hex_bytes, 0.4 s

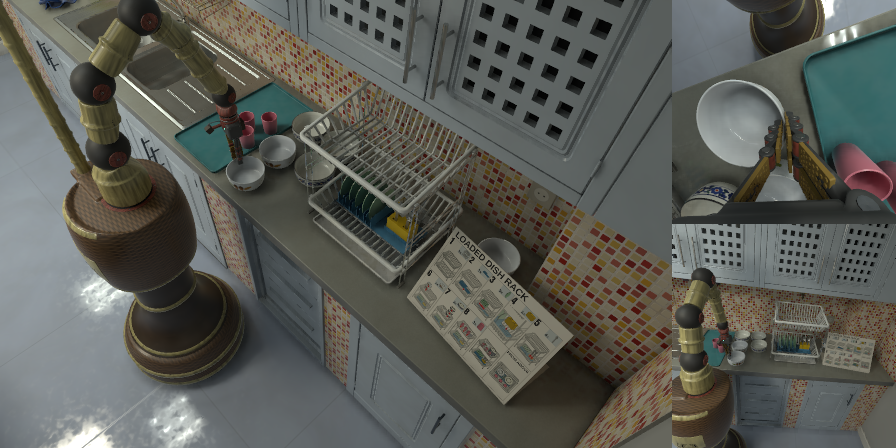R -364 1363 1372, 5 99 -11, -49 13 86, 3. Base. Camera 1424, 0 79 61, 100 0 0

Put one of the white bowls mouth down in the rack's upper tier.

8037D167A800800800FFA800800800
